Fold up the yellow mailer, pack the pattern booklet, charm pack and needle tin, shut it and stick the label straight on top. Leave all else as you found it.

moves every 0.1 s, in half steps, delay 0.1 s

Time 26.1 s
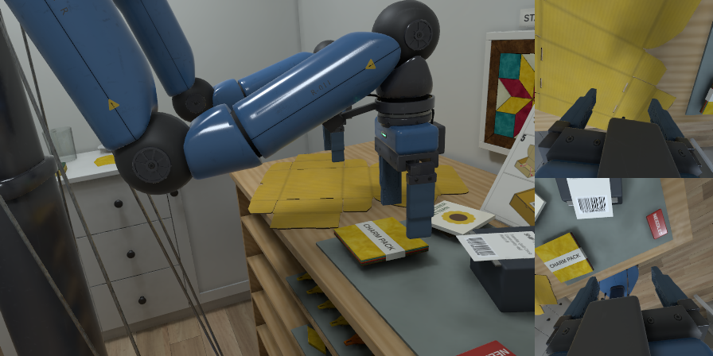C519 R541564377500600500503500400094e465530369 L535576496500600500503500400094e458531480

hold
B500502500
B499506500
B498513500
B498520500
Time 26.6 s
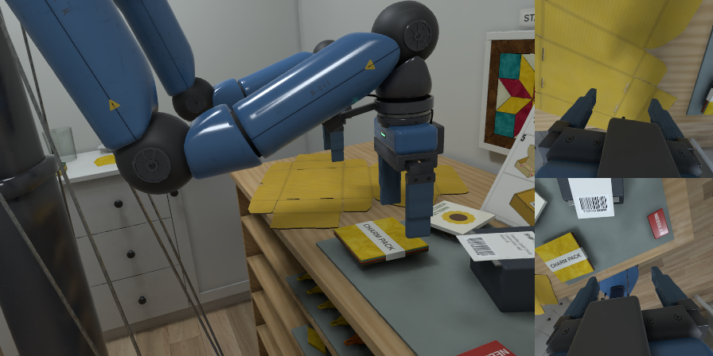C519 R540564379500600500503500400094e465530372 L535576498500600500503500400094e458531482

B497526500
B496531500
B495536500
B495541500
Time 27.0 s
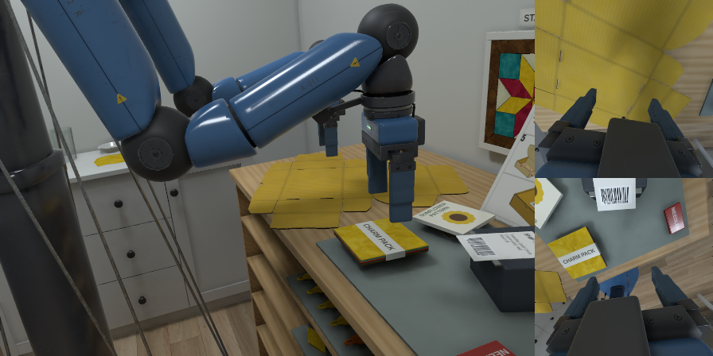C519 R538564393500600500503500400094e462530385 L533576513500600500503500400094e456531496

B494545500
B494548500
B494551500
B494553500
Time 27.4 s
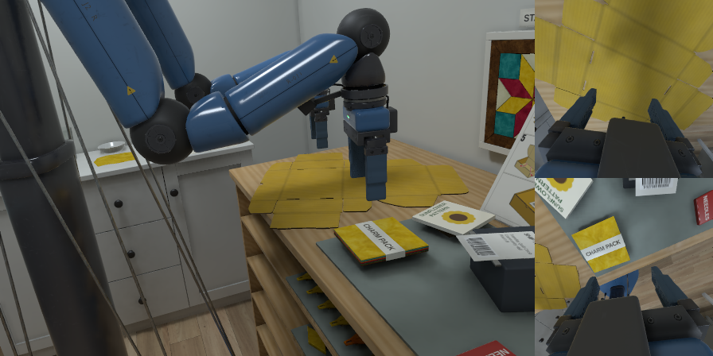C519 R535564414500600500503500400094e459530407 L529576534500600500503500400094e452531517

B493555499
B493555499
B493555500
B493554500
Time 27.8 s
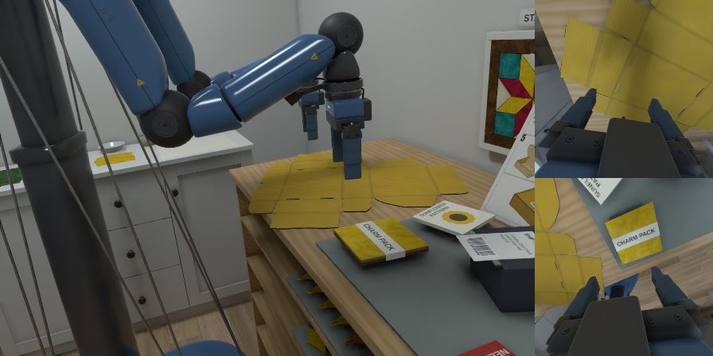C519 R531564436500600500503500400094e456530425 L526576555500600500503500400094e450531535

B494553500
B494550500
B494547500
B494543500
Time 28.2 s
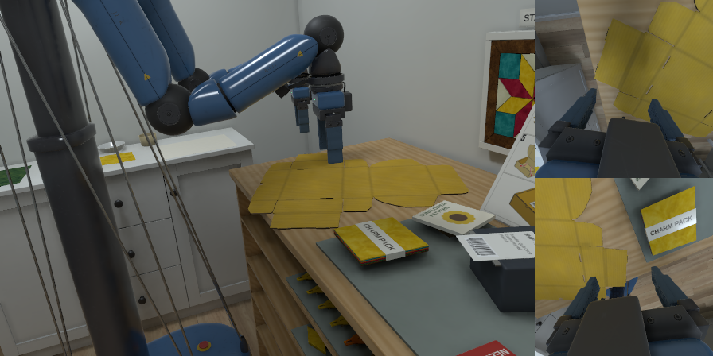C519 R528564459500600500503500400094e453530448 L523576578500600500503500400094e446531559

B495539500
B496534500
R500500496 B497529500
B497522500
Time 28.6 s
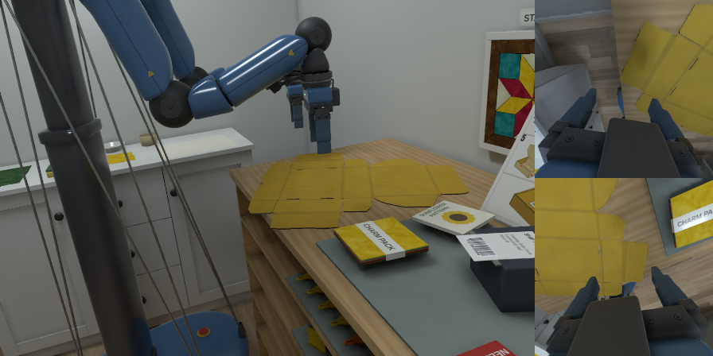C519 R525564477500600500503500400094e449530469 L520576596500600500503500400094e443531579

B498516500
B499510500
hold
hold
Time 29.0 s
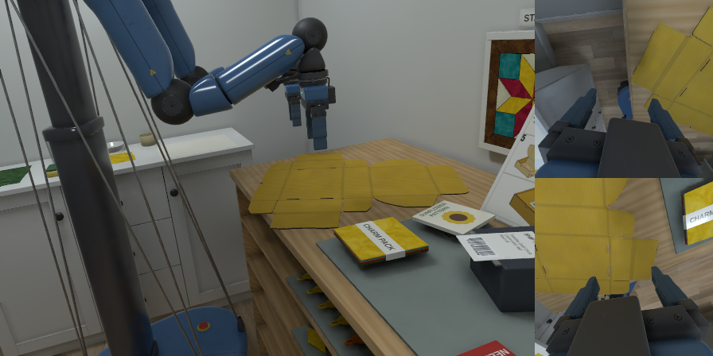C519 R524564482500600500503500400094e448530474 L519577601500600500503500400094e442531584

hold
hold
hold
hold
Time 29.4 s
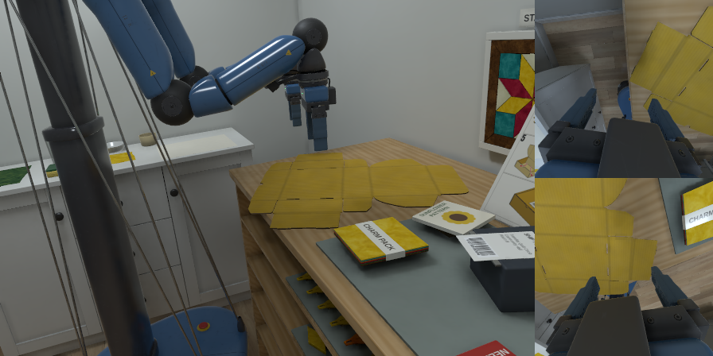C519 R524564481500600500503500400094e449530474 L519576600500600500503500400094e442531584

hold
hold
hold
L500500498
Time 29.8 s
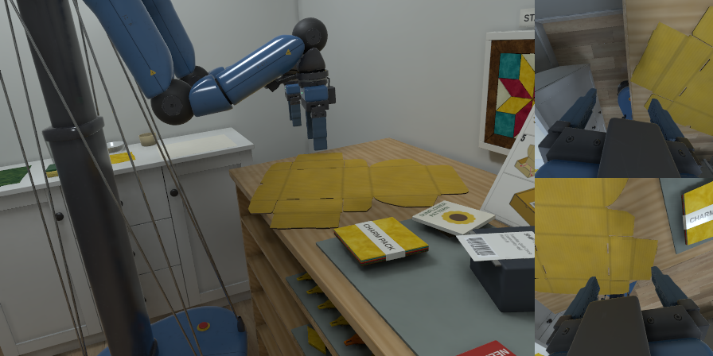C519 R524564481500600500503500400094e449530474 L519576601500600500503500400094e442531584

R500510500e500510500 L500510500e500510500
R500526500e500528500 L500526500e500528500
R498538500e500540500 L500538502e500540500
R500538500e500542500 L500538500e500542500
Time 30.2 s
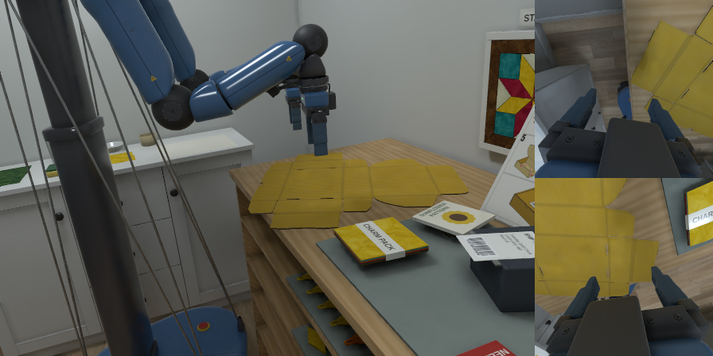C519 R524569481500600500503500400094e448536474 L519582601500600500503500400094e442536584

R500530500e502532500 L500530500e500532500
R500514500e500516500 Le500516500
hold
hold
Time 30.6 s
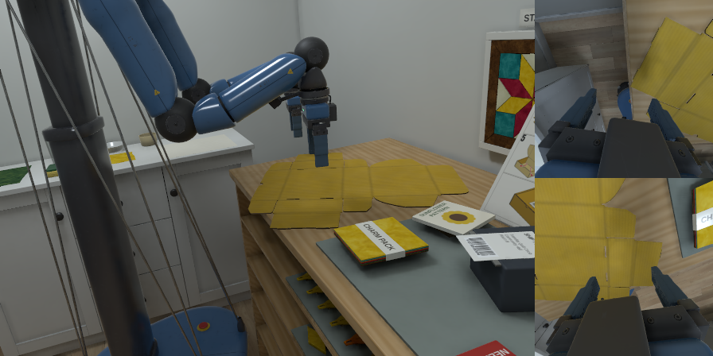C519 R524573481500600500503500400094e449540474 L519586601500600500503500400094e442541584

hold
hold
L489506481500516500460
L477510464498530502460
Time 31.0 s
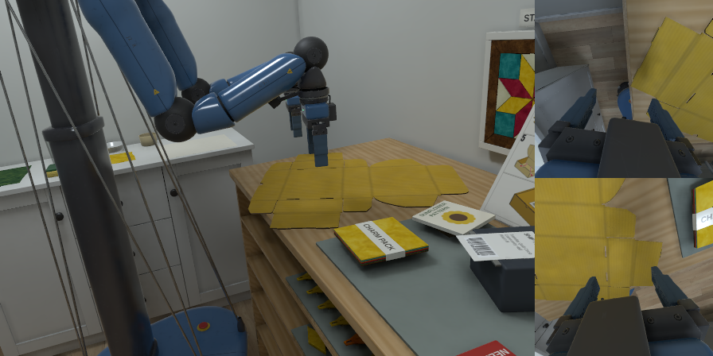C519 R524573481500600500503500400094e448540474 L518586599500600500498500400094e441541583

L475508456498536502460
L475508456498536502500
L475508458498536502460
L473510458498534502460
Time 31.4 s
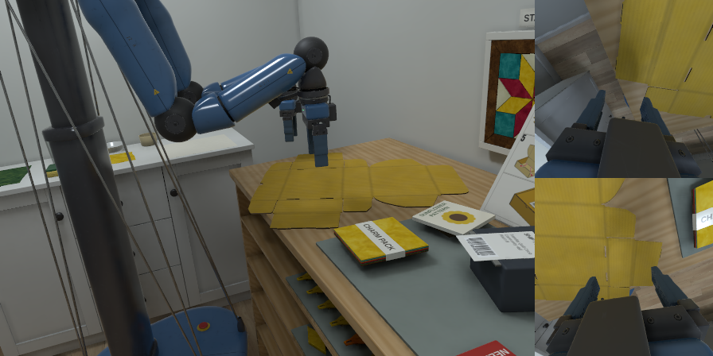C519 R524573481500600500503500400094e449540474 L512588590498600499471499404054e435543581

L475508458498534500460
L475510458498536500460
L475508458498536502460
L473508458498534502467
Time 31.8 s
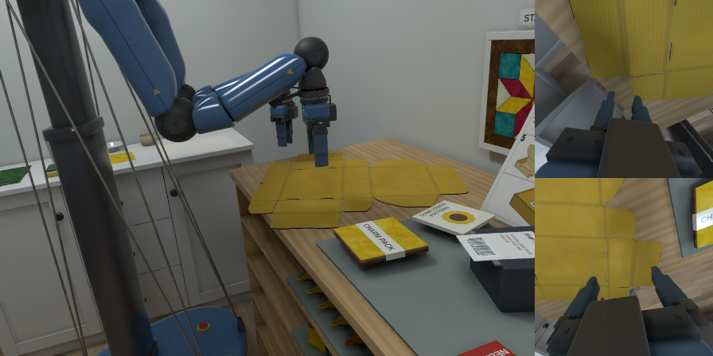C519 R524573481500600500503500400094e449540474 L507590580497600499446497416019e430544579

L475508458498534502500
L475510458498536502500
L475510458498536502500
L475510460498536502500
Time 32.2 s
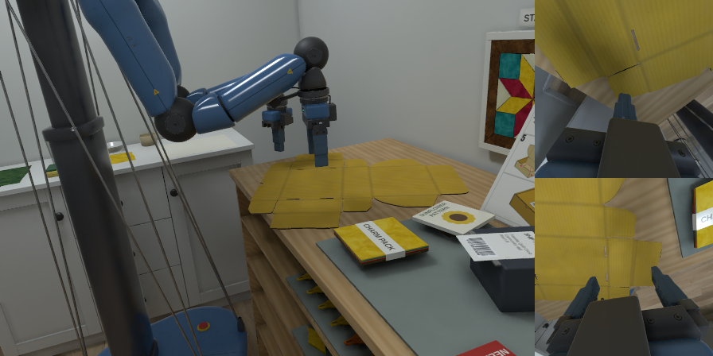C519 R524573481500600500503500400094e449540474 L501592571495600499425496434000e425544578

L475508460498536500500
L475508458498534500500
L475508458498534502500
R500504506500502500486 L475508458498536502500
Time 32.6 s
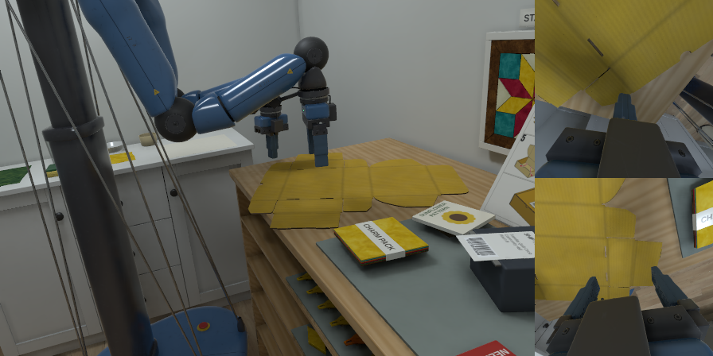C519 R524573481500600500503500400094e449540474 L496594562494600499412495453000e422544578

R503522536500506500500 L475508458498536502500
R507542568500510500500 L475510460498534502500
R508552582500514500500 L475510460498534502500
R508554586500514500500 L475510460498536502500
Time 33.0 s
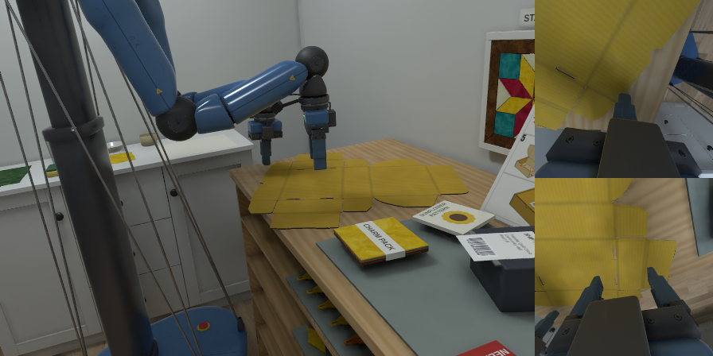C519 R525580491500600500497500400080e449540476 L491596553493600500402493479000e420545578

R508552586502514500500 L475508460498536502500
R508552584502514498500 L475508458498534502500
R508552582502514498500 L475508458498534500500
R508548578502514500500 L477508462498532500500
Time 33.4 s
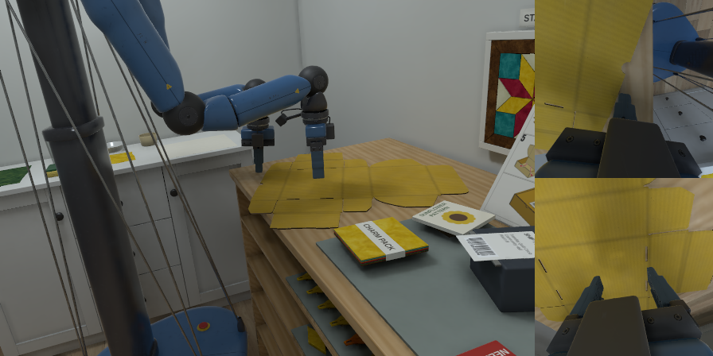C519 R527593512500600500485499401080e453538483 L485599543492600502401492510000e418545578

R503530548 L486504477498520502500
R501508516
hold
hold
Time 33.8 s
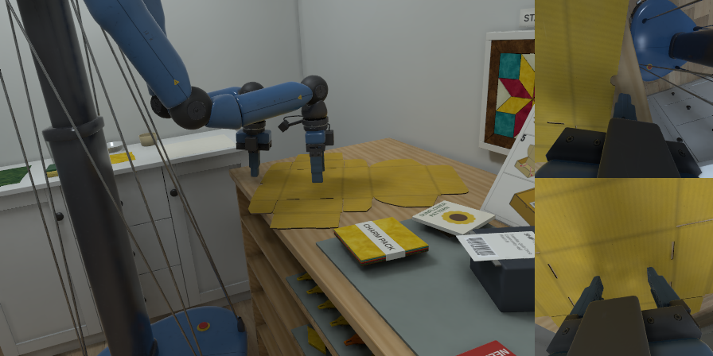C519 R527597518500600500482500402080e454536486 L483599540491600502402491519000e418545578

R500500500500502500500
hold
R500508500 L498500500
R498524502
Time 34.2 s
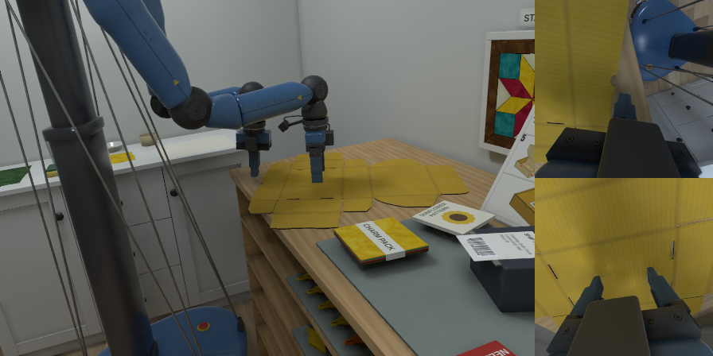C519 R527598518500600500481500402080e455536486 L483599540491600502402491519000e418545578

R498532502
R498528500
R500522500
R500518500
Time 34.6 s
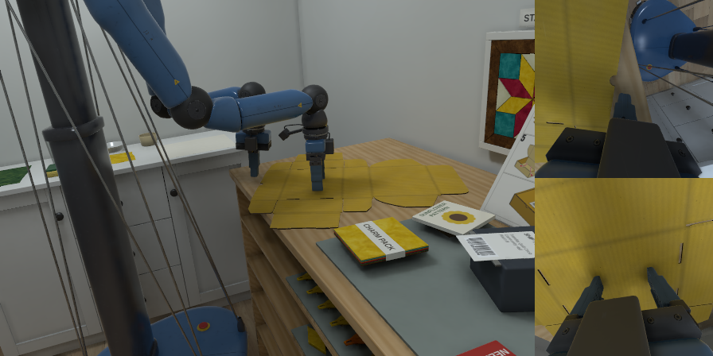C519 R527604519500600500481500402080e455536486 L482599540491600502402491519000e418545578

R500520500
R500520498500498500500
hold
hold
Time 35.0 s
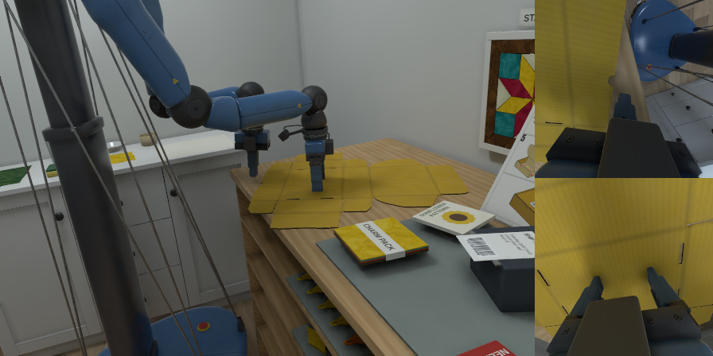C519 R527604519500600500481500402080e455536486 L482599540491600502402491519000e418544578

hold
L502500500
hold
L506500502
hold
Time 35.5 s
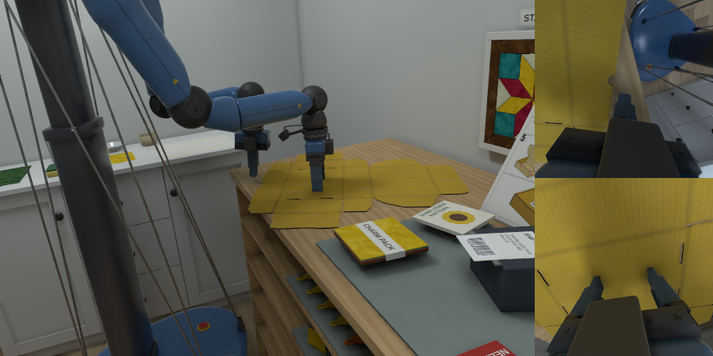C519 R527604519500600500481500402080e455536486 L482599540491600502402491519000e418545578

hold
hold
R500524500 L506516500
R500530500 L508530499
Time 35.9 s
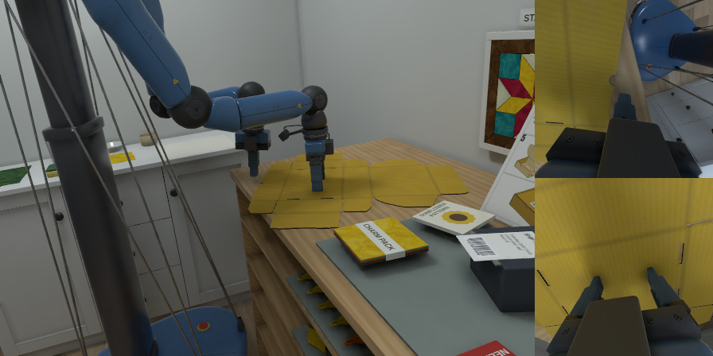C519 R527604519500600500481500402080e455536486 L482599540492600502402491519000e418545578

L508530499
L510522499
L514512499
L520508499
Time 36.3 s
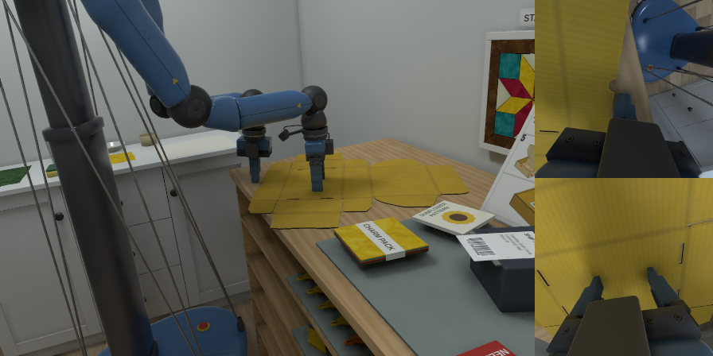C519 R527604519500600500481500402080e456536487 L483604539491600502402491519000e419544577

L526508498
L528506498500500498500
L522500498500500494500
L516490499497498490500
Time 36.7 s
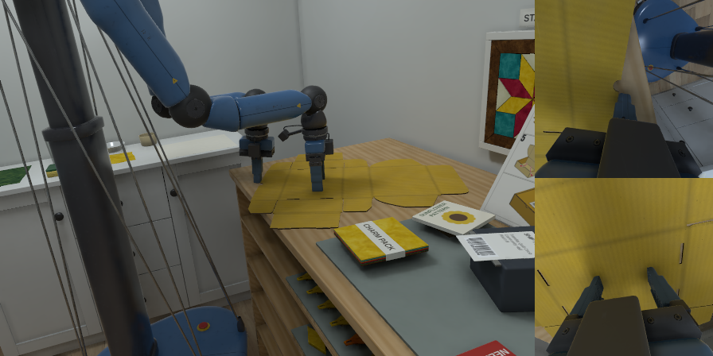C519 R527604519501600500481500402080e455536487 L485604539491600502402491519000e421544576

L518478497497498480500
L522470496494500470500
L526466494493500464500
L532464494493500462500
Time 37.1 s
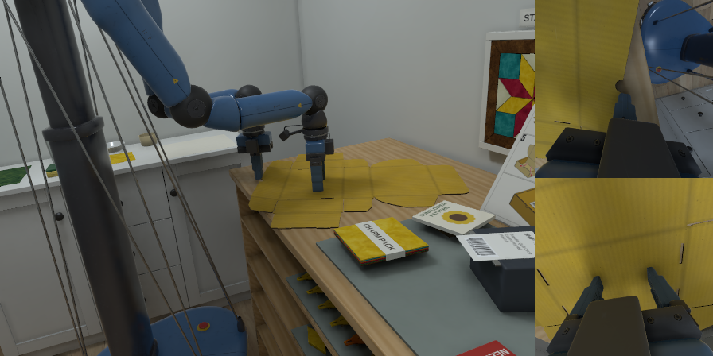C519 R527604519500600500481500402080e456536487 L486600539503600500402503519000e415545579

L537464491491500465500
L537470491492500470500
L504500498495500480500
L468532504
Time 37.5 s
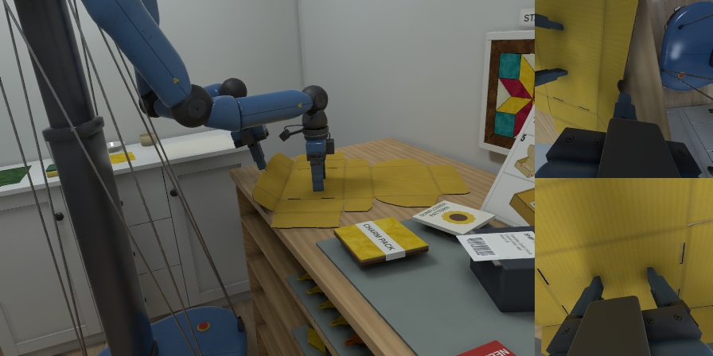C519 R528604519501600500481500402080e456536487 L490593539528596495406529518000e406544586

L464552507
L476556506
L492536503
hold
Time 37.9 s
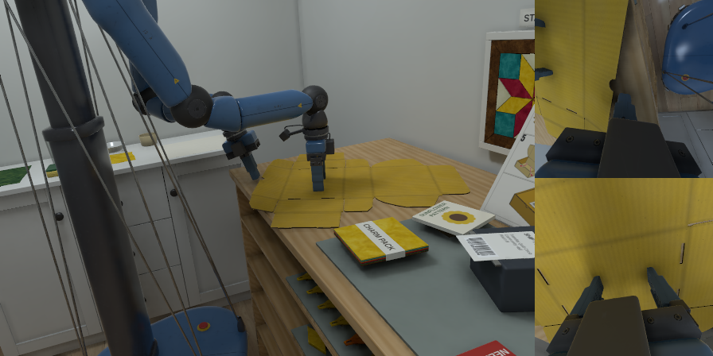C519 R528604519501600500481500402080e456536487 L483604540531595494407531518000e401542590

hold
L516504499500500498500
L528502498500502496500
L534494498500502494500
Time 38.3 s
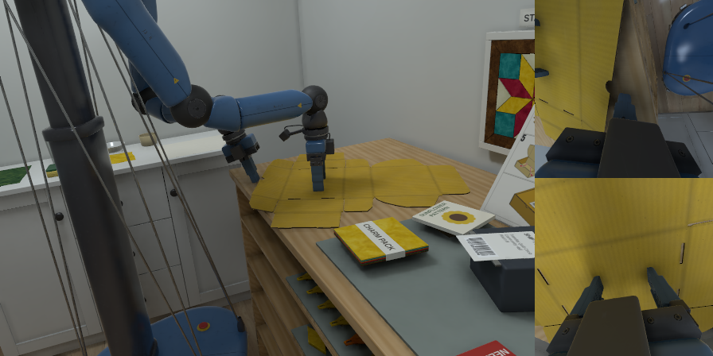C519 R528604519501600500481500402080e456536487 L485603539532594494407533518000e402543589

L532482498497500492500
L534464496497500488500
L546450495497500486500
L560454498497500490500
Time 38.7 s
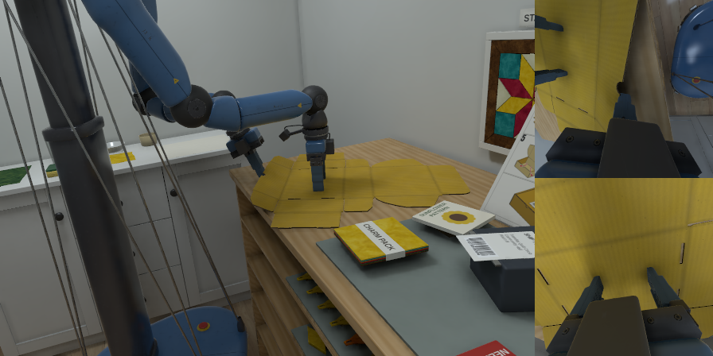C519 R528604519501600500481500402080e456536487 L490596539539592492410540518000e402543588

L571466505
L571480515500498498500
L568488527
L567494533502500502500
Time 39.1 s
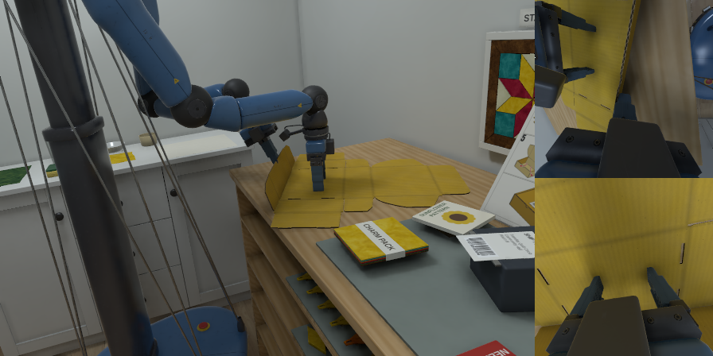C519 R528604519501600500481500402080e456536487 L502591540541591491411542518000e407544584

L565502534502500504500
L562512528502498506500
L556520522502498506500
L537516513
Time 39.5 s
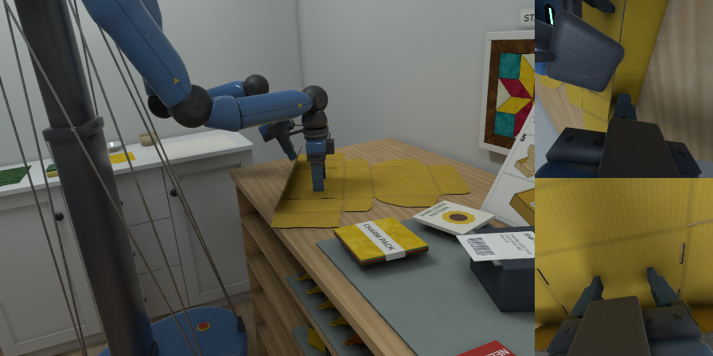C519 R528604519501600500481500402080e456536487 L514592546538592492409538518000e417545578

hold
hold
hold
L506504502
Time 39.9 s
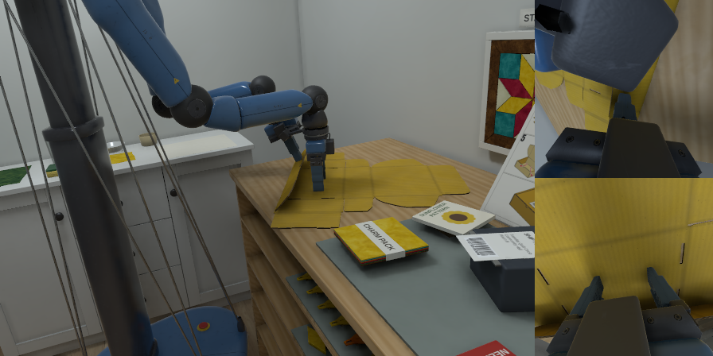C519 R528604519501600500481500402080e456536487 L517593547537593493409538518000e420544577

L500502504500498500500
L473494520494486496500
L445490540488474495500
L444498554484468495500
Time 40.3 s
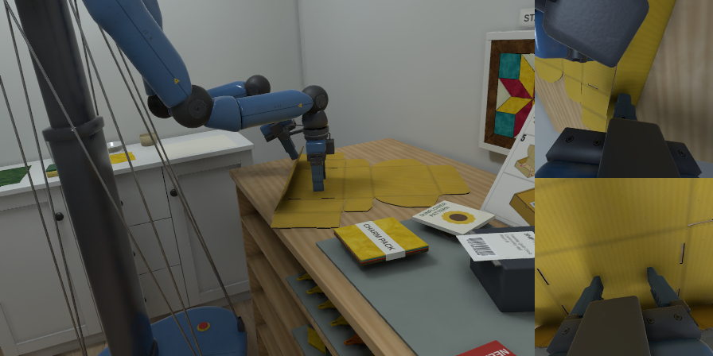C519 R528604519500600500481500402080e456536487 L510591551540591492409541507000e411544580

L460510563484466497500
L480522564484466499500
L496528560484466499500
L506528556484466501500
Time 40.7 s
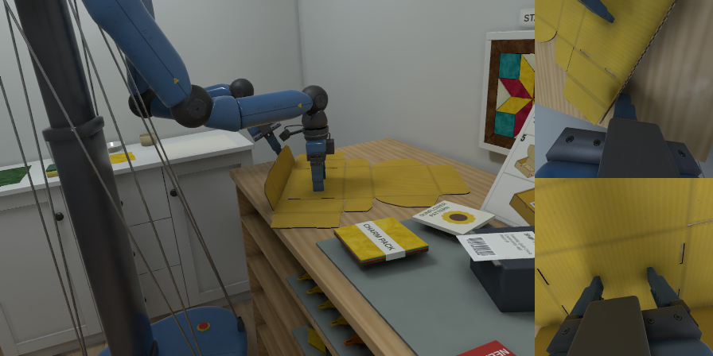C519 R528604519501600500481500402080e456536487 L504595565544589491412542478000e400543581

L515524549484466501500
L528512532482466501500
L541502517482466503500
L550494500484466505500
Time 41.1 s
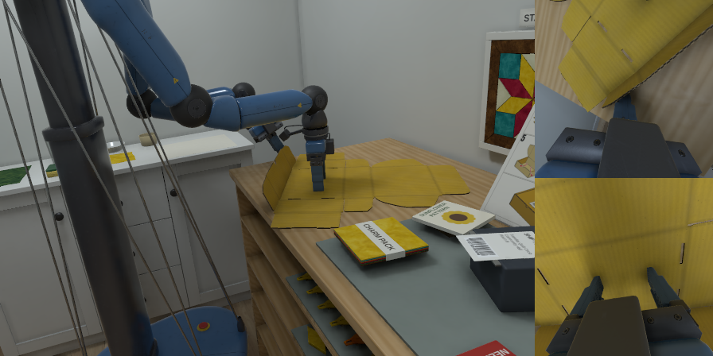C519 R528604519501600500481500402080e456536487 L508596572546588490421536451000e402543579

L551488486484466505500
L544480473482468503500
L538480465482468503500
L529484456484466503500
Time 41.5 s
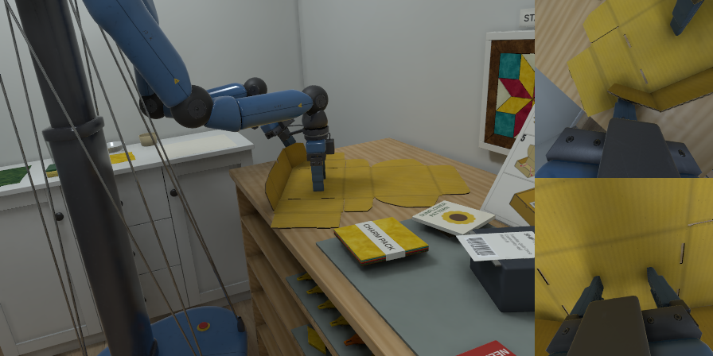C519 R528604519501600500481500402080e456536487 L517592567546588491435526428000e411544579

L521486450482466503500
L510492449482468503500
L502498450482468505500
L490504451482468505500
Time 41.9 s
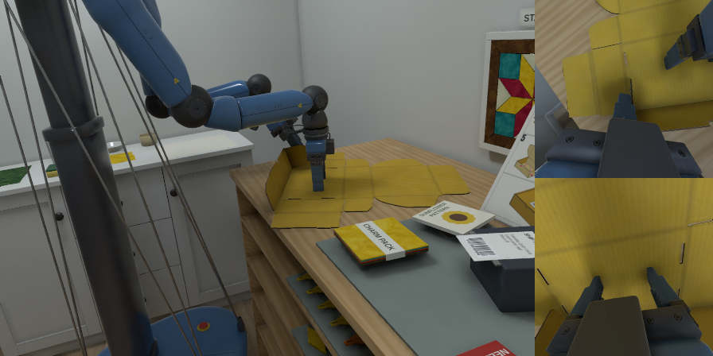C519 R528604519501600500481500402080e456536487 L519590558546588491453516413000e415545579

L479510451482468503500
L471518456482468503500
L465524462484472503500
L462528473490484503500
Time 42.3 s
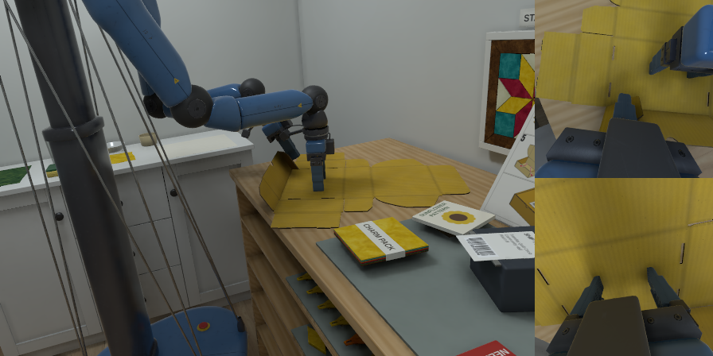C519 R528604519501600500481500402080e456536487 L514592547546588491476503403000e413544580

L463530481
L479520489
L500508500500500502500
L537486509501500510500
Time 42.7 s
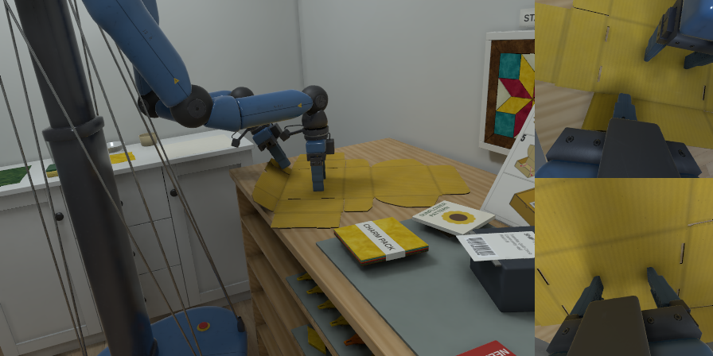C519 R528604519501600500481500402080e456536487 L507596544546588491480500402000e408544583

L570468523503500516500
L588462530503500518500
L591470534505500518500
L591490540507500514500
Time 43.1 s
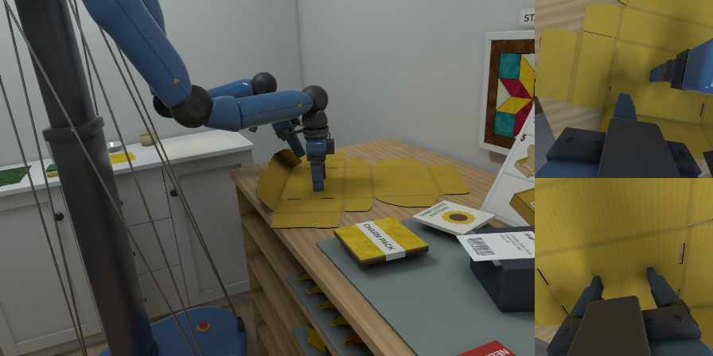C519 R528604519501600500481500402080e456536487 L523589550535593493480501402000e427544575

L589508544507498510500
L589518546507498508500
L590524548508498505500
L590526548508498505500
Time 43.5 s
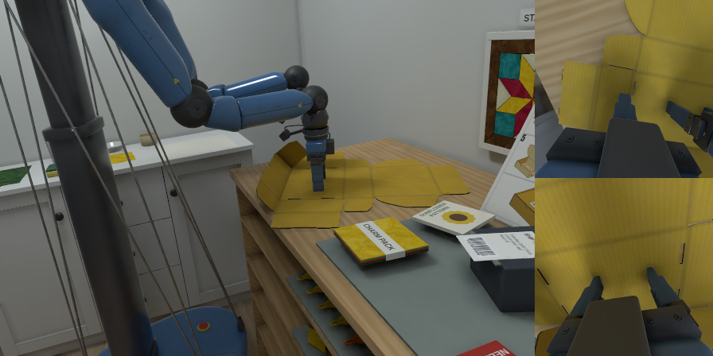C519 R528604519501600500481500402080e456536487 L543592560529596499481504402000e447539574

L590526548508498505500
L590526548508498503500
L585524544508498503500
L554514526
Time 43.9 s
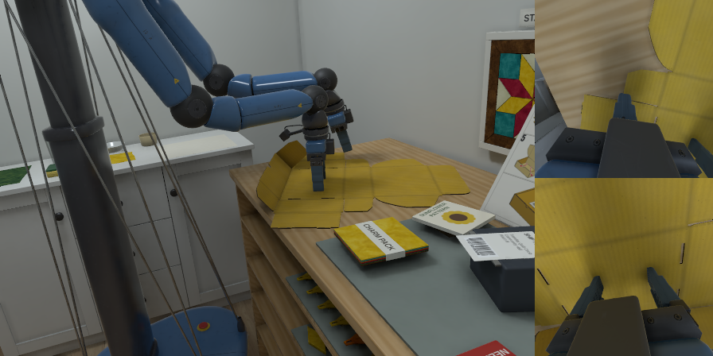C519 R528604519501600500481500402080e456536487 L561597570525597505483509402000e468528574

hold
hold
hold
hold
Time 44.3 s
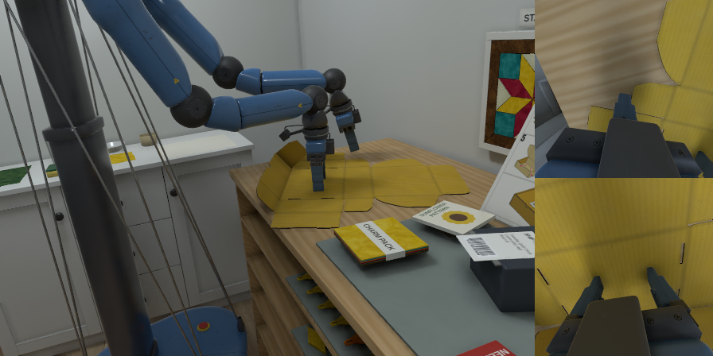C519 R528604519501600500481500402080e456536487 L563597571526597505483510402000e470527574

hold
L506506500
L508508499
hold
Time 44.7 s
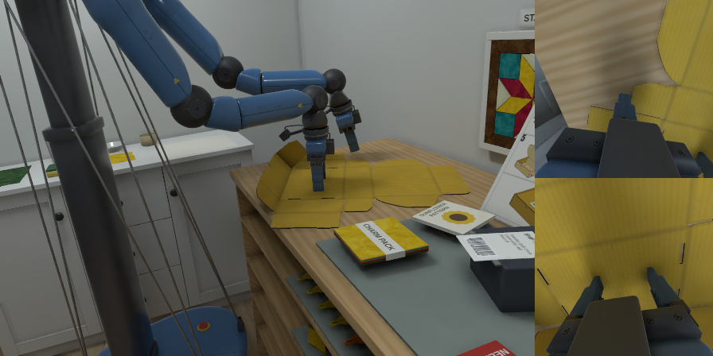C519 R528604519501600500481500402080e456536487 L563598571526596505483510402000e470527574

hold
hold
L502520498
L502534494
L504532494
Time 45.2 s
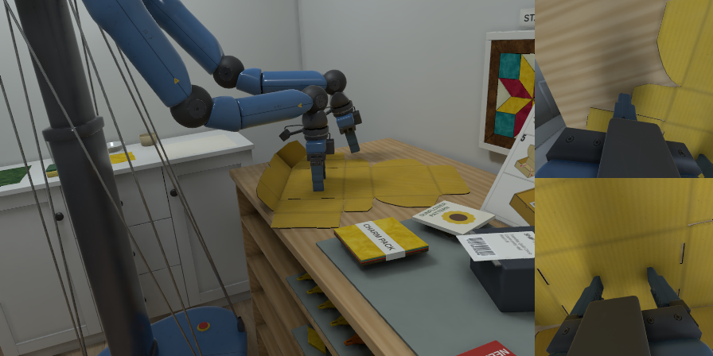C519 R528604519501600500481500402080e456536487 L563600571526596505483510402000e472526574

L504524496
L504514494
L501510490
L501510486
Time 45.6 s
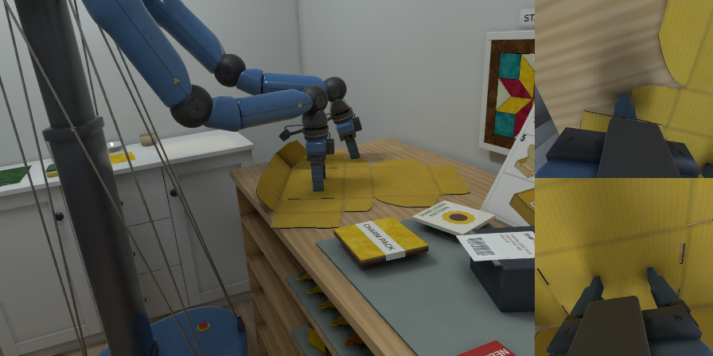C519 R528604519501600500481500402080e456536487 L563603570526596506483511402000e472525573

L501508484496500502500
L501496484488502503500
L501482484476504506500
L501472480469508508500
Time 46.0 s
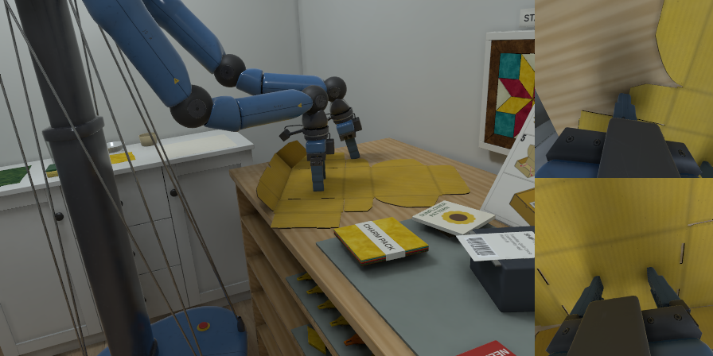C519 R528604519501600500481500402080e456536487 L563602569525597501482506402000e472526575

L498468472465510509500
L498466466462508507500
L497470460461508509500
L495476452461510509500
